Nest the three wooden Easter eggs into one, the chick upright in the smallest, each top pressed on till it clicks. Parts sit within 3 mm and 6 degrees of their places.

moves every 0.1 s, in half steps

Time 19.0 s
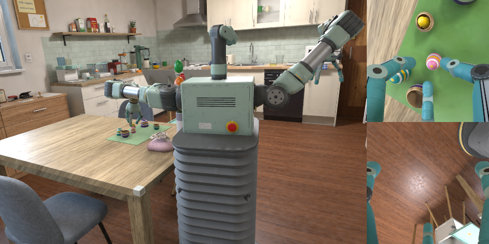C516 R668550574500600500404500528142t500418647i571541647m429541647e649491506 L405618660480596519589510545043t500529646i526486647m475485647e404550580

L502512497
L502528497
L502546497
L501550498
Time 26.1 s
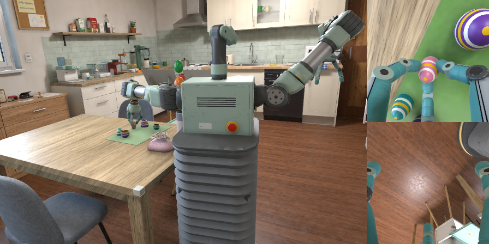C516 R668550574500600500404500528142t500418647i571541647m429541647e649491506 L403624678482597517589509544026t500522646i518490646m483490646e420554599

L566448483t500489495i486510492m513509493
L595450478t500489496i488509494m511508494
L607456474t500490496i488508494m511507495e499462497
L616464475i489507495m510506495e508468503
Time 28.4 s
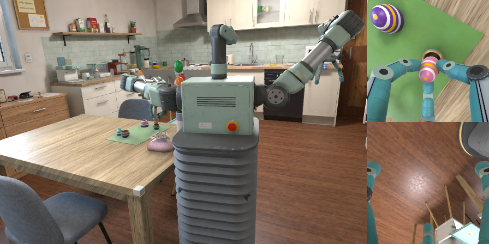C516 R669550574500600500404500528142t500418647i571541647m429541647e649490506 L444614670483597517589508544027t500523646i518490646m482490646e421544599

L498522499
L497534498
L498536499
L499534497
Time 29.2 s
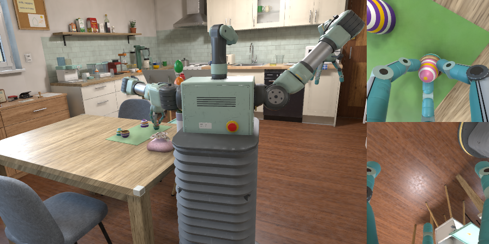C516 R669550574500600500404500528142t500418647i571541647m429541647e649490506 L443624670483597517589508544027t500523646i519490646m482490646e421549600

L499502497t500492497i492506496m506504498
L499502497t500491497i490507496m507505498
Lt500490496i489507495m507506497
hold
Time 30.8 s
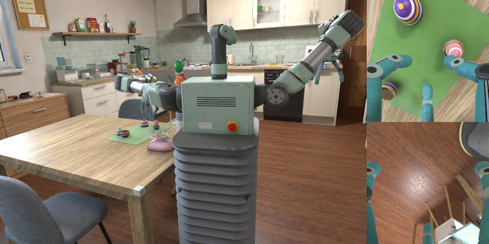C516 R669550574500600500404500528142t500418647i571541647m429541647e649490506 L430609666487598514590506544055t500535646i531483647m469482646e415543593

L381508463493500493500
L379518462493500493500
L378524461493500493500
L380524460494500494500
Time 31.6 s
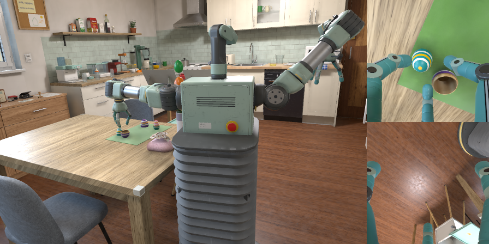C516 R668550574500600500404500528142t500418647i571541647m429541647e649490506 L389618654496600505590501544055t500535646i531483647m469482646e404550582

L465504487497500498500
L486498493
L498496496
hold
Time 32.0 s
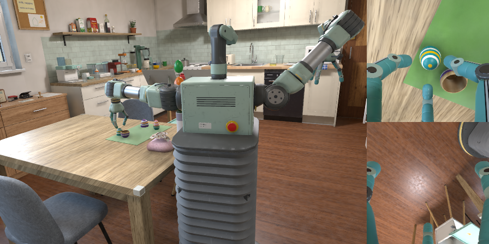C516 R668550574500600500404500528142t500418647i571541647m429541647e649490506 L384618652497600504590501544055t500535646i531483647m469482646e405550583

hold
hold
L501512498
L502528497
L502546497
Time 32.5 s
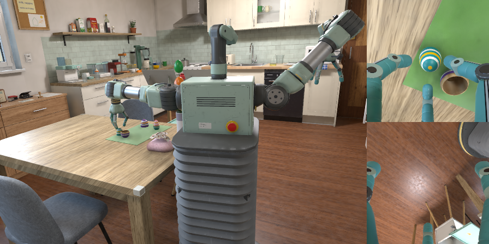C516 R668550574500600500404500528142t500418647i571541647m429541647e649490506 L384621652497600504590501544055t500535646i531483647m469482646e405551583

L504550498
L501544498
L501530498
L502514497
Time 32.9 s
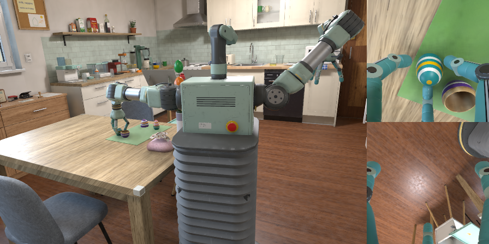C516 R668550574500600500404500528142t500418647i571541647m429541647e649490506 L384630652497600504590501544055t500535646i531483647m469482646e406555584

hold
hold
hold
L501496498
Lt500496500i495502500m504503500
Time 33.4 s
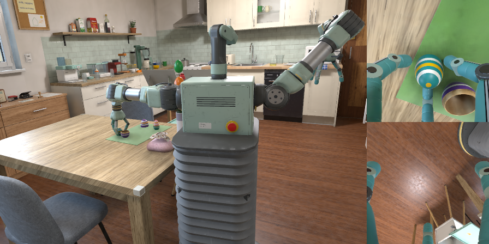C516 R668550574500600500404500528142t500418647i571541647m429541647e649490506 L384631652497600504590501544055t500535646i531483647m469482646e406555584

hold
Lt500496500
Lt500496500i496502500m504502500
Lt500496500i496502500m504502500
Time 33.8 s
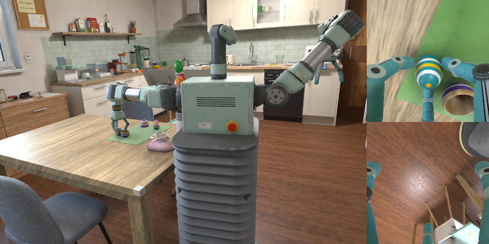C516 R668550574500600500404500528142t500418647i571541647m429541647e649490506 L384631652497600504590501544045t500531646i526485647m473485646e406555584

Lt500496500i496502500m504502500
Lt500501500i496502500m499500500
Li496503500m499500500
Lt500492497i491505496m510506496
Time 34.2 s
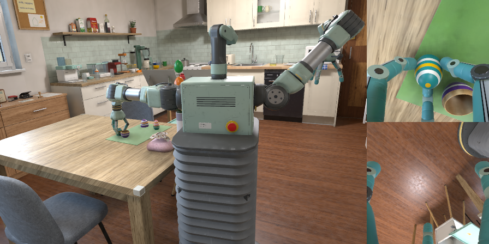C516 R668550574500600500404500528142t500418647i571541647m429541647e649490506 L384631652497600504590501544042t500530646i524486647m474485647e406555584

Lt500483494i481511490m521512491
Lt500477491i475515485m528516485
hold
L501490498i476514486
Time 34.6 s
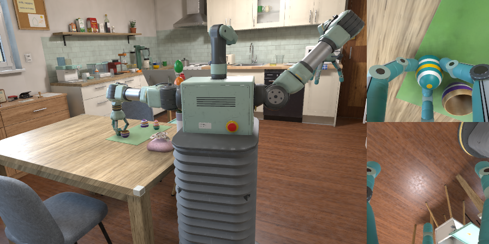C516 R668550574500600500404500528142t500418647i571541647m429541647e649490506 L384631652497600504590501544037t500528646i521488646m477486646e406555584

L501478498
L512456500
L527434506
L553424513
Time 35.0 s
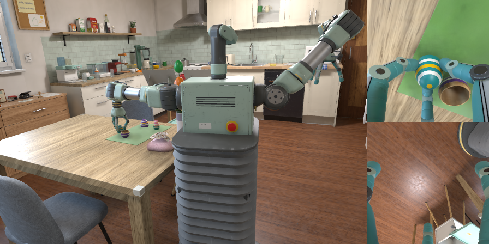C516 R668550574500600500404500528142t500418647i571541647m429541647e649490506 L386624653497600504590501544037t500528646i521488646m477485646e405552583

L578428522e511464512
L600442529
L613456535
L619470534
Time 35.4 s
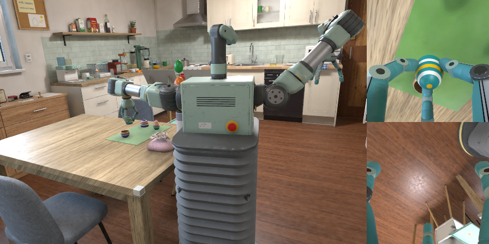C516 R668550574500600500404500528142t500418647i571541647m429541647e649490506 L401614658497600504590501544037t500528646i521488646m477485646e408547586

L620476535
L620478535
L620480535t500479491i476513487m525517486
L616486535
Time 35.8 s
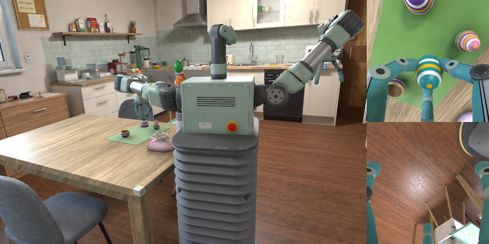C516 R668550574500600500404500528142t500418647i571541647m429541647e649490506 L426609666496600504590502544037t500528646i521488646m477486646e415544594

L606496531
L583504523
L553514513501500498500
L524514506
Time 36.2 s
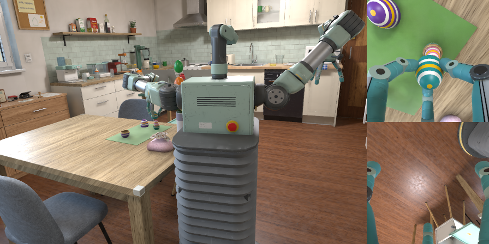C516 R669550574500600500404500528142t500418647i571541647m429541647e649490506 L442610671496600504590502544037t500528646i520488646m476486646e424543601

L509508501
hold
hold
hold
L498510499498500499500
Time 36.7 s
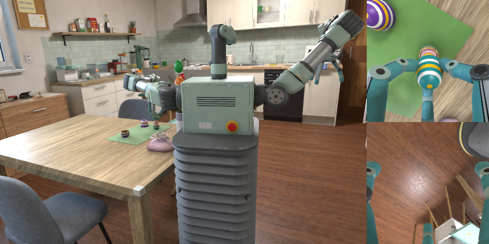C516 R668550574500600500404500528142t500418647i571541647m429541647e649490506 L444612671497600504590501544037t500528646i520488646m476486646e424544602

L496522499498500496500
L496536499498500496500
L497540498498500496500
L498536496
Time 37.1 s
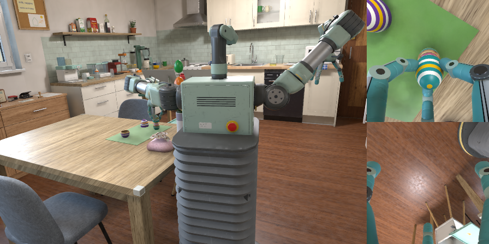C516 R668550574500600500404500528142t500418647i571541647m429541647e649490506 L443618671499600502590500544037t500528646i520488646m476486646e425548603

L499526497
hold
hold
hold
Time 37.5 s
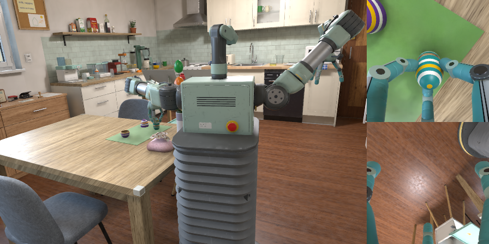C516 R668550574500600500404500528142t500418647i571541647m429541647e649490506 L443622671500600502590499544037t500528646i520488646m476486646e425549603

hold
L499500497
L499502497
L499506497
L499506497
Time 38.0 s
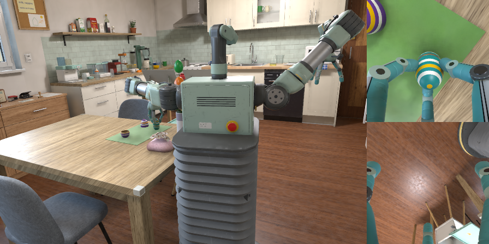C516 R668550574500600500404500528142t500418647i571541647m429541647e649490506 L443623671500600502590499544037t500528646i520488646m476486646e425550603

L499506497
Lt500478490i478513487m526517485
L501498498
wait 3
L499502497
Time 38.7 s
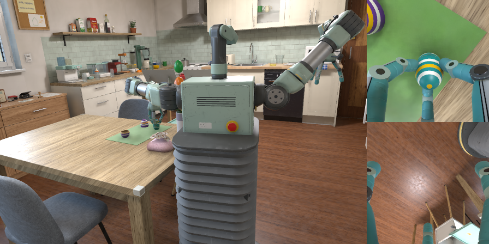C516 R668550574500600500404500528142t500418647i571541647m429541647e649490506 L443623671500600502590499544037t500527646i520488645m476486646e425550603

L499508497
L499510497
L499510497
hold
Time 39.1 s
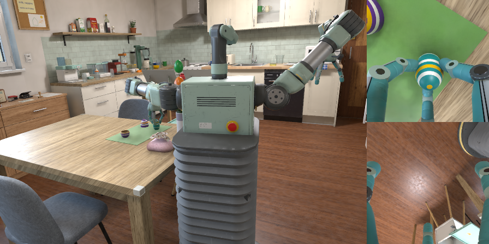C516 R669550574500600500404500528142t500418647i571541647m429541647e649490506 L443624671500600502590499544037t500527646i520488645m476486646e425551603

hold
L494490494
L486474489
L463458473
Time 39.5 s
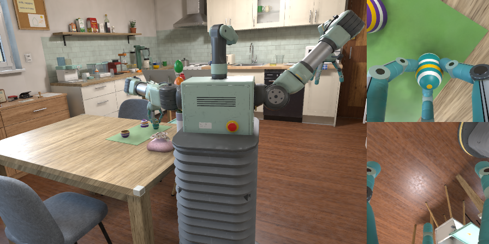C516 R669550574500600500404500528142t500418647i571541647m429541647e649490506 L442622670500600502590500544037t500527646i520488645m476486646e424550602

L440450456
L417452441
L405460433
L397468431i478513489
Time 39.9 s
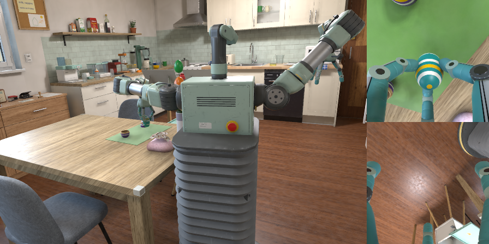C516 R668550574500600500404500528142t500418647i571541647m429541647e649490506 L426614660500600502590499544037t500527646i520488645m476486646e413547591

L397472431
L398476429
L400478430
L407486434
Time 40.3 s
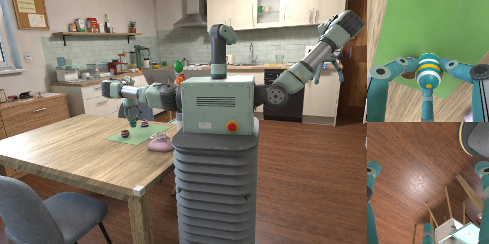C516 R668550574500600500404500528142t500418647i571541647m429541647e649490506 L409610649500600502590499544037t500527646i521488646m476486646e401548577

L420494443
L445506460
L468512476
L486508489
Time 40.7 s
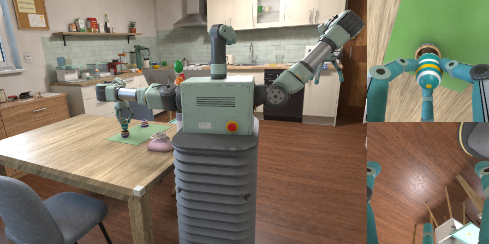C516 R668550574500600500404500528142t500418647i571541647m429541647e649490506 L397611641500600502590499544037t500527646i521488646m476486646e397551569

L496502495
hold
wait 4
L502496497
hold
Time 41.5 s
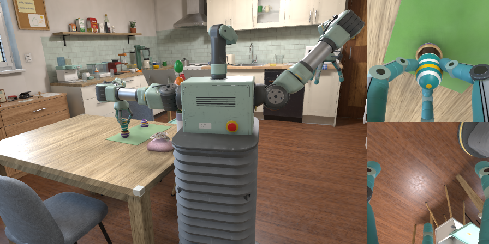C516 R668550574500600500404500528142t500418647i571541647m429541647e649490506 L396612640500600502590499544037t500527646i521488646m476486646e397551568

hold
L501496498
hold
L501498498
L501508498
L499522497
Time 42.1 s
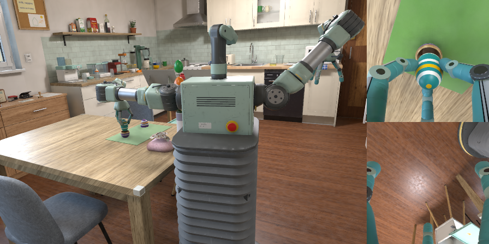C516 R668550574500600500404500528142t500418647i571541647m429541647e649490506 L396613640500600502590499544037t500527646i521488646m476486646e397551568

L499534497
L501540498
L501536498
L501528498
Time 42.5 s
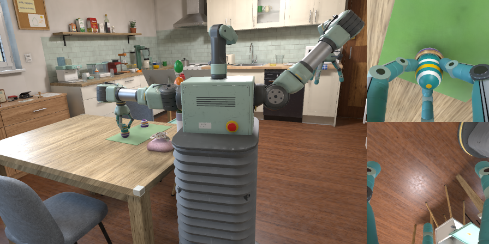C516 R668550574500600500404500528142t500418647i571541647m429541647e649490506 L396620640500600502590500544037t500527646i521488646m476486646e397552569

L502516497
L502508497
hold
hold
hold
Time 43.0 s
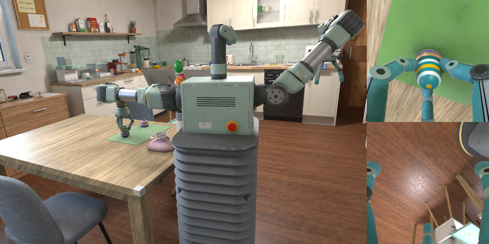C516 R668550574500600500404500528142t500418647i571541647m429541647e649490506 L396623640500600502590499544038t500528646i521487646m476485646e397553569

Lt500489496i488507495m514509494
L499496497t500500501i499500500m501500500
Lt500502500i501499500m499499500
L499494497t500502500i502499500m498499500
L501484498t500503499i503498500m497499500
L503468502t500508500i510495500m493497500
L508440510503504502500t500512500i513493500m490495500
